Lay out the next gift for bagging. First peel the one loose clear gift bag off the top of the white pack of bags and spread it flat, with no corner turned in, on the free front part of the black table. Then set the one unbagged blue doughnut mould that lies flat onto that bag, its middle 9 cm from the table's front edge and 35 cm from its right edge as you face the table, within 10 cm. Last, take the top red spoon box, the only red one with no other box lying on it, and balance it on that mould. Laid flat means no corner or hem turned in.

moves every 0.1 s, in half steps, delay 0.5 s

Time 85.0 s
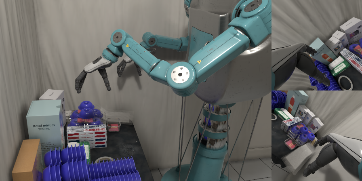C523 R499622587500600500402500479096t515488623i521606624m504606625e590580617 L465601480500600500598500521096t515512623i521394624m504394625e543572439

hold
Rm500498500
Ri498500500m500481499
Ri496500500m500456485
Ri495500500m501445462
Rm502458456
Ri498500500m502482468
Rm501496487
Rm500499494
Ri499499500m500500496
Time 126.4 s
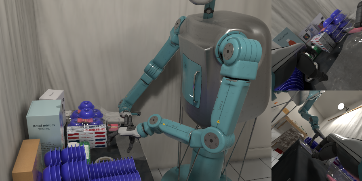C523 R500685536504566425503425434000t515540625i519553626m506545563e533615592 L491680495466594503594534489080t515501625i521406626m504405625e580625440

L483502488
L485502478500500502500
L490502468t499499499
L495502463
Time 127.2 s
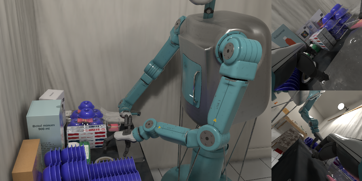C523 R500685536504565425503424435000t515540625i519553626m506545563e533615592 L487683492466594503593534489080t517501625i521406626m504405625e577625440

L497500473e501494480
L498492482e502496482
L500482488e502496482
L502464498t500500501e503496480
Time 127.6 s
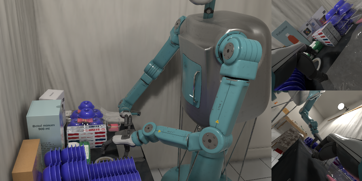C523 R500685536504566425503424435000t515540625i519553626m506545563e533615592 L486684484466594503593534489079t515500624i521406626m504405625e578624434

L507452507e502494482
L509454511t501500500
L509464511
L505480509
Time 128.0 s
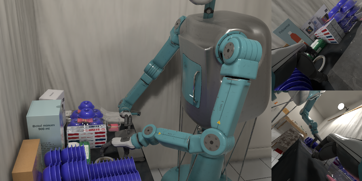C523 R500685536504566425503424435000t515540625i519553626m506545563e533615592 L486682480466594503593534489080t514501624i521406626m504405625e578623430

hold
hold
L500500500
L500494500
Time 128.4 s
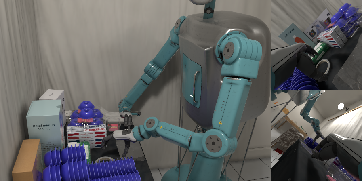C523 R500685536504565425503424435000t515540625i519553626m506545563e533615592 L487672482466594503593534489080t515501624i521406626m504405625e578622427

Rt501509497i499491497m500500502 L501472496500496502500
R499500504t501504498i498496498m500499507 L497444492501492504500
R495494522t501494499i498506499m500498508 L498420488501490504500
R491486537t501500499i498501499m500500506 L496404485499488506500e494494487
R491476539494504499500t502494500i498507499m500500505 L494396483499486508500e487494488
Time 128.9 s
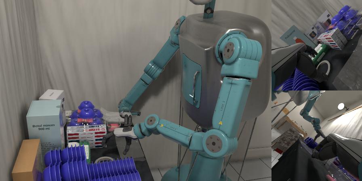C523 R500685536504566425503424435000t515540625i519553626m506545563e533615592 L487671482466594503593534489080t515501624i521406626m504405625e578622427

R492468531488508500500t500491500i498510500m500500502 L492394483499486508500
R490460517482514500500t500485500i499515500m500500502 L490396481499488506500
R490454503478518501500t500483500i499518500m500500501 L486396480499490506500
R489458491477526503500t500482500i500518500 L485398478499490508500e460490501
